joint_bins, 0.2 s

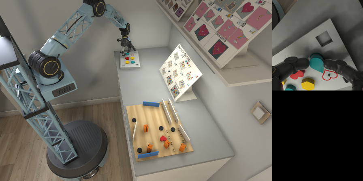R joints -18 60 7 74 -16 52 9, 808 271 34, -3 -12 -99, 92 39 -8, 29, tips 0 -30 158, 30 116 164, 0 22 160, -30 117 164. Torso joints 599. Camera 50 -967 966, 41 57 -71, 82 -57 1

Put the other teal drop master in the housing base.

128 129 128 128 128 127 128 43 128 128 128 128 128 128 128 128 128 128 128 128 128
